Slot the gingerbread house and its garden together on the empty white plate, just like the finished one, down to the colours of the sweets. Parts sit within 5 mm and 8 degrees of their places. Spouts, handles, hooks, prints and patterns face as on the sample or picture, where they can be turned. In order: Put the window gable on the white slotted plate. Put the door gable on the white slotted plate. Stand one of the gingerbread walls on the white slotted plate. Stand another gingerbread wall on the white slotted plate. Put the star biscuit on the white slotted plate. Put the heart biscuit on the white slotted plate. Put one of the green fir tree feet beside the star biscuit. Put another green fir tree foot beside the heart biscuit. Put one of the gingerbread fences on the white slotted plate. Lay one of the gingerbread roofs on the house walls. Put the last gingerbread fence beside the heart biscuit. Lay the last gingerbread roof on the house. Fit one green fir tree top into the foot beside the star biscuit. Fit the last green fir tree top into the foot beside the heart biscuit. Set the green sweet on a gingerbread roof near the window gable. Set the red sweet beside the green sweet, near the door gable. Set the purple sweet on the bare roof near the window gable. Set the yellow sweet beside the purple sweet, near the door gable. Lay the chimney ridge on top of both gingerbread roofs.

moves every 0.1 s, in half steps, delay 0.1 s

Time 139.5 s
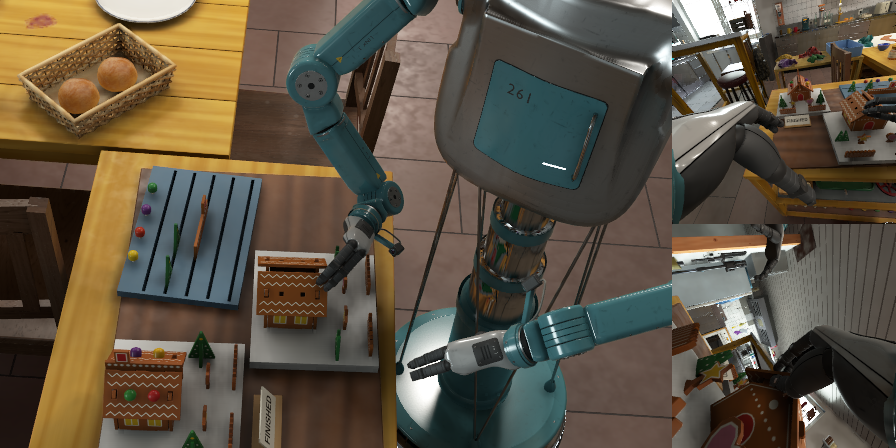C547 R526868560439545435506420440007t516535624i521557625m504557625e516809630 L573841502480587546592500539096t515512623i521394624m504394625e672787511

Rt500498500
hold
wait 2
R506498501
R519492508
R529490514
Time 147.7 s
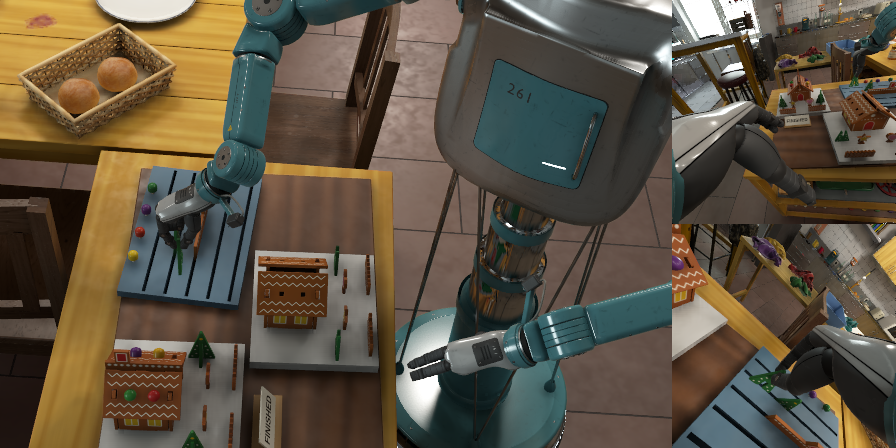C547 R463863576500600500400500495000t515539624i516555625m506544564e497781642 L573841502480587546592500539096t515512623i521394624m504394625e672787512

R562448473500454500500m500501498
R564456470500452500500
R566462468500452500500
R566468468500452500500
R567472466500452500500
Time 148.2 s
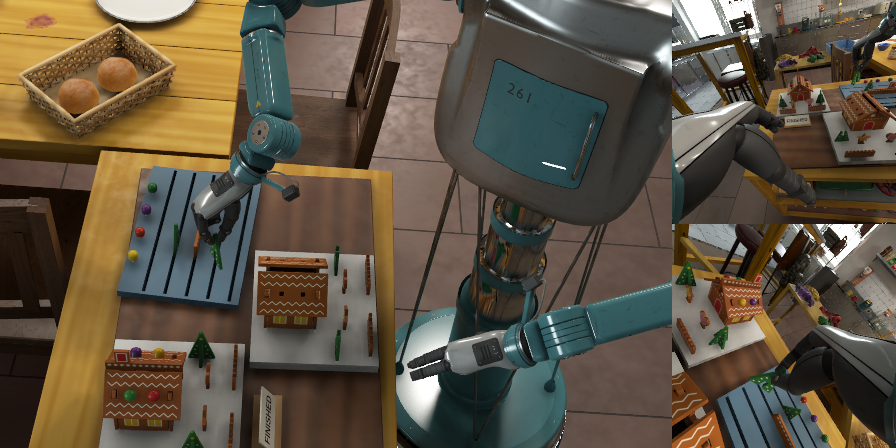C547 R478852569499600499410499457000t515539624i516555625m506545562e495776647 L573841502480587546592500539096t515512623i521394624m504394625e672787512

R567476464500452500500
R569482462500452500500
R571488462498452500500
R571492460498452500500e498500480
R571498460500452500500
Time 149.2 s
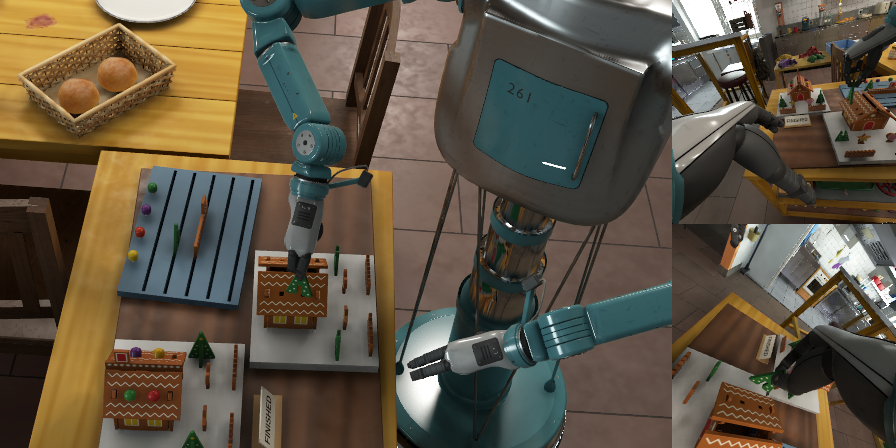C547 R516849548498600498478498402000t515539624i516555625m506545562e495778639 L573841502480587546592500539096t515512623i521394624m504394625e672787512

R572538468500466500500e512524451
R564544472500478500500e516528454
R545542482e517528468
R523536492500496498500
R508522499
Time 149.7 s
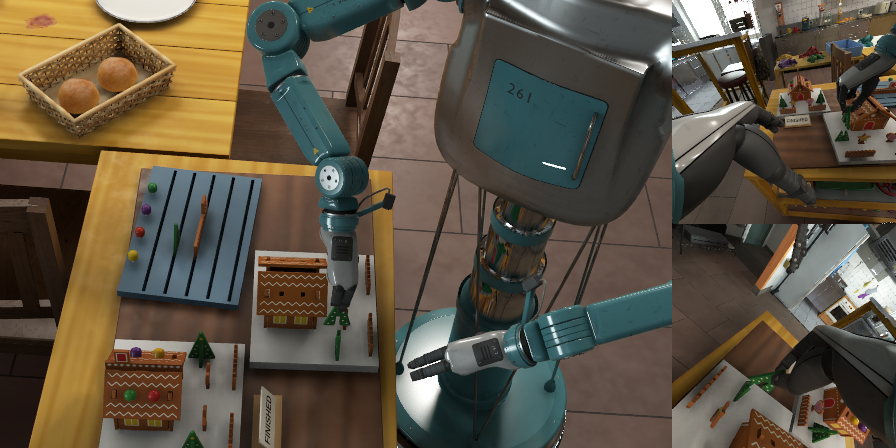C547 R532859541499600498501498400000t515539624i516555625m506545562e499785627 L573841502480587546592500539096t515512623i521394624m504394625e672787511

R502506500498500500500
hold
hold
hold
R500508500500506498500
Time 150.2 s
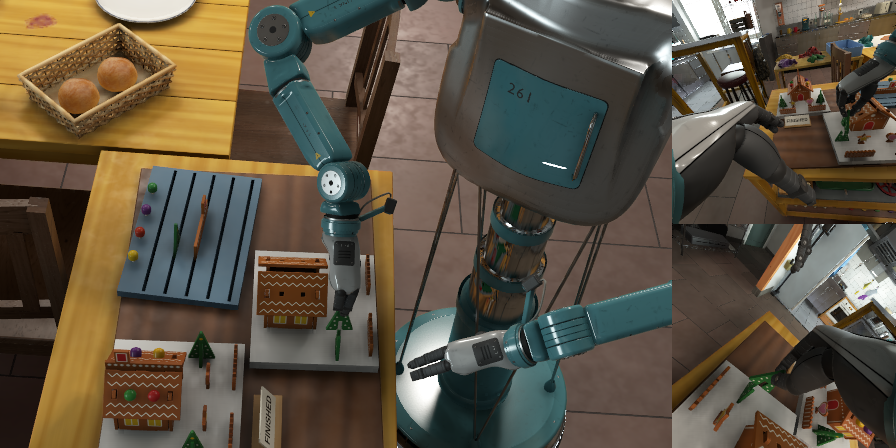C547 R533861541499600497501497400000t515539624i516555625m506545562e500787626 L573841502480587546592500539096t515512623i521394624m504394625e672787512

R500514500500510498500
R500512500500508498500
R502508500
R502510500
R500512500
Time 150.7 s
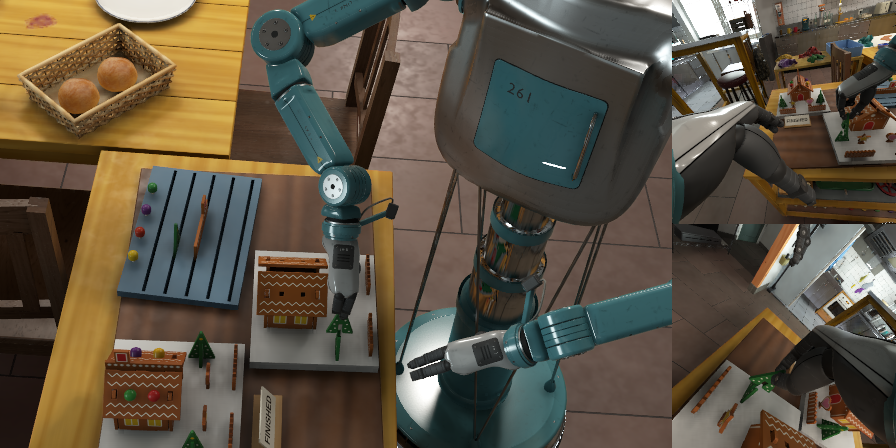C547 R533864541500600497496497400000t515539624i516555625m506545562e501789627 L573841502480587546592500539096t515512623i521394624m504394625e672787512

hold
Rt502509497
hold
hold
hold
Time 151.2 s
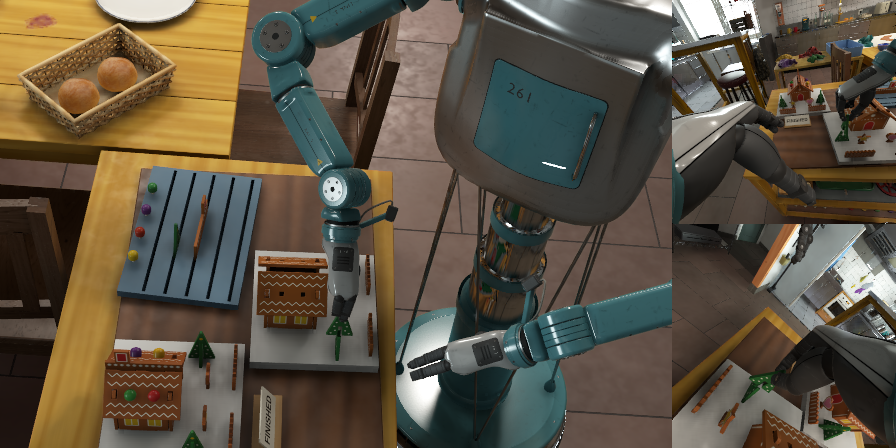C547 R533865541500600497496497400000t516539624i516555625m506545562e502790627 L573841502480587546592500539096t515512623i521394624m504394625e672787512

R500512500
R500524502500500502500
R500528502
R500528500
R502528500
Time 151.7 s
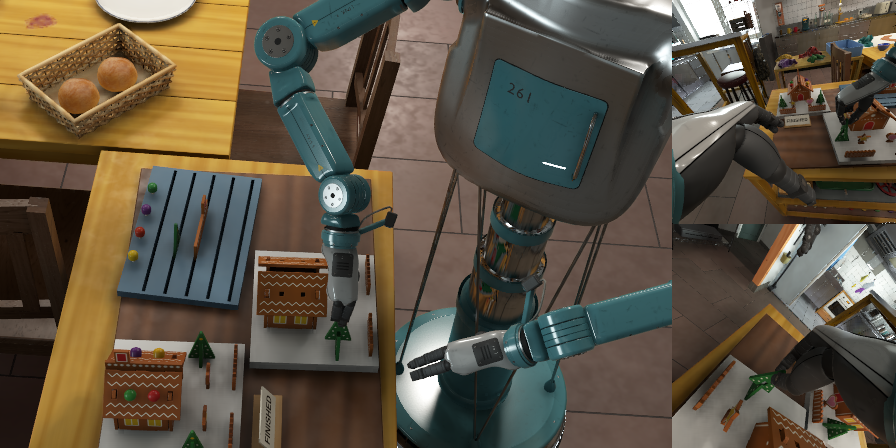C547 R533870541499600497496497400000t516539624i516555625m506545562e503792626 L573841502480587546592500539096t515512623i521394624m504394625e672787512

R500530500
R498528500
R500526500
R500516500
hold
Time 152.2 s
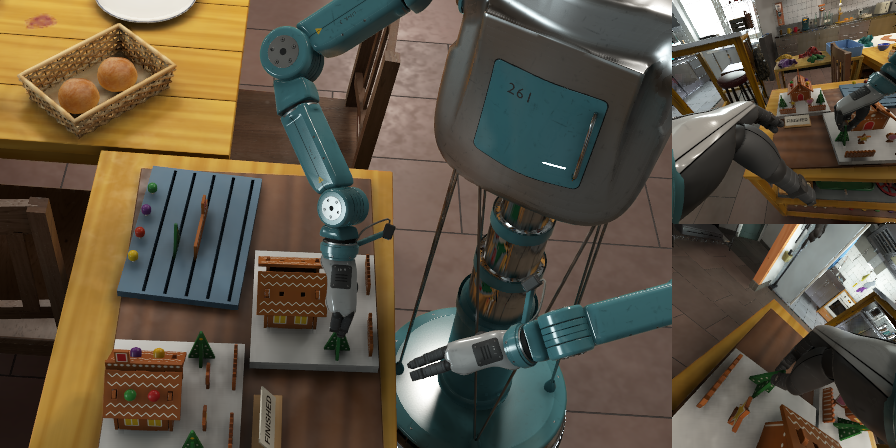C547 R533877541500600497496497400000t516539624i516555625m506545562e506796626 L573841502480587546592500539096t515512623i521394624m504394625e672787512

R500502502
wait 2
Rt502507498i501493498
Rt500502499i500498499
Rt500499500i500501500
Rt500498500i500501500
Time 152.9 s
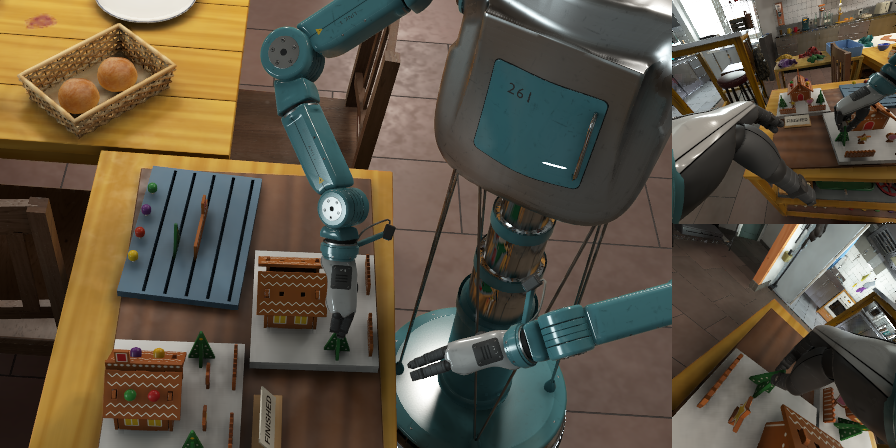C547 R533877542499600497496497400000t515539624i516556625m506545562e506796626 L573841502480587546592500539096t515512623i521394624m504394625e672787512

Rt500498500i500502500
Rt500498500
Rt500497500i499504500
hold
Ri499503500
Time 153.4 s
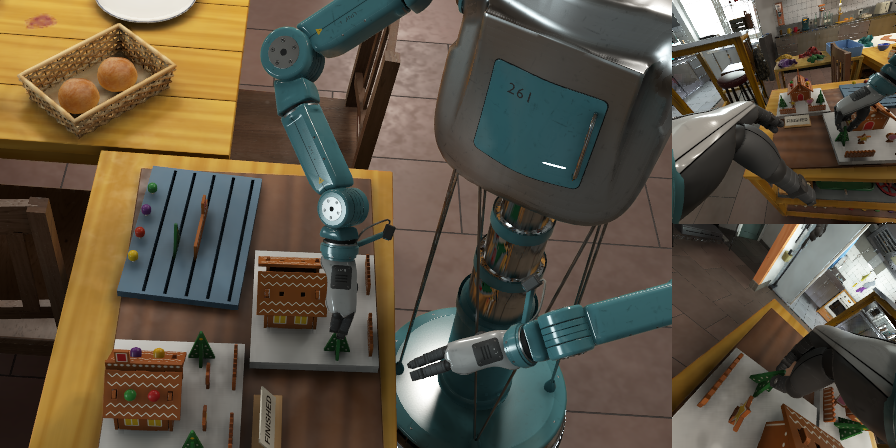C547 R533877542499600497496497400002t515535624i516559625m506545562e506796626 L573841502480587546592500539096t515512623i521394624m504394625e672787512

Ri500502500
R500496498i500501500
R500482498i500499500m500500501
R498466500t500499500i500499500m500500502
R487452507m500499507
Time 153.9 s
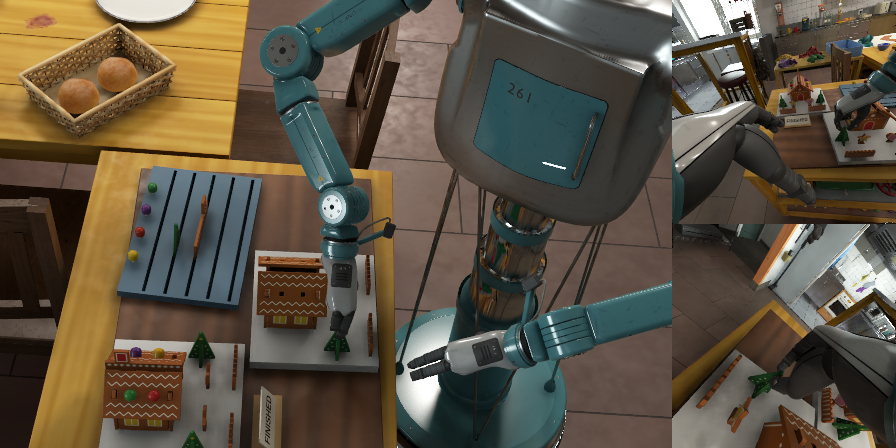C547 R533875541499600497496497400003t515534624i516561625m506545563e505795626 L573841502480587546592500539096t515512623i521394624m504394625e672787512

R471446516500504500500t500499500m500497506
R450450528500514500500t500499500m500499507e471458539
R433458540500524498500m500500505e472458551
R428468548500534498500i500501500m500501504
R430476550502544500500
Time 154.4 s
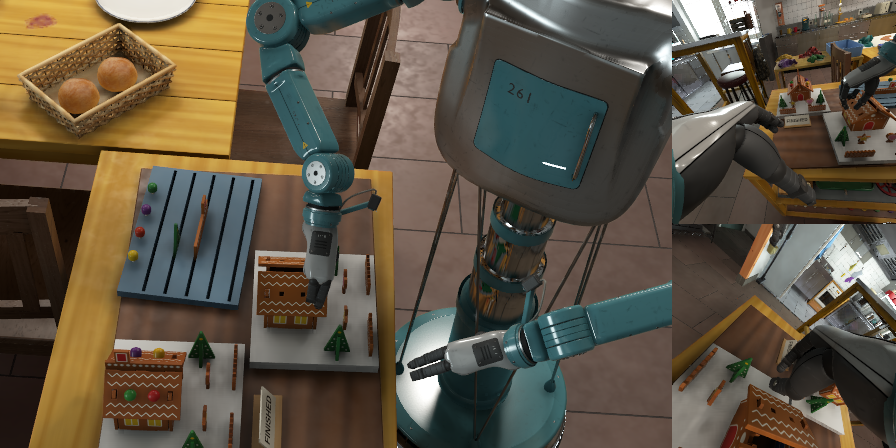C547 R521862549500600497483497401004t515533624i516561625m507543572e499786634 L573841502480587546592500539096t515512623i521394624m504394625e672787512

R432484550502548500500
R434490550500548500500m500500501
R436496552500548500500
R436500552502548498500
R434502552502548498500
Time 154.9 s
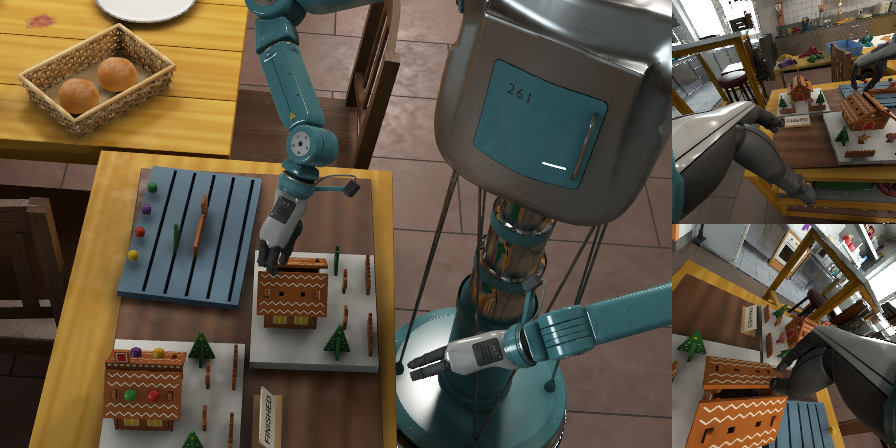C547 R503859563499600498442498418004t515533624i516562625m507543574e497782647 L573841502480587546592500539096t515512623i521394624m504394625e672787511

R434504554500548500500
R436508554500548500500e497486516
R436510552502548500500
R436512550502548500500
R436514552502548500500
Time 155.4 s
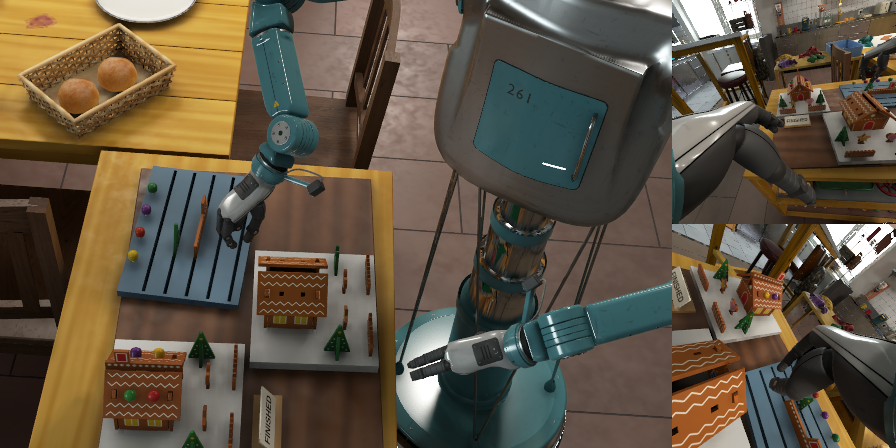C547 R485861577500600499412499452004t515533624i516562625m507543574e497778653 L573841502480587546592500539096t515512623i521394624m504394625e672787511

R436516552500548500500
R434518550500548500500
R432520550502546500500
R430524550502544500500
R432532548500534500500
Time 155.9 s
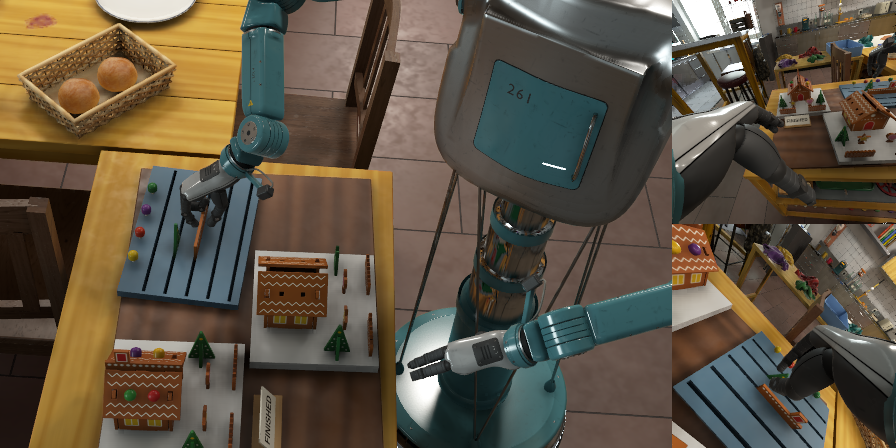C547 R467865591500600500400500494004t515533624i516562625m507543574e497778655 L573841502480587546592500539096t515512623i521394624m504394625e672787511

R437536543500522500500
R457536532
R475532516500504500500
R492520505
R498506500
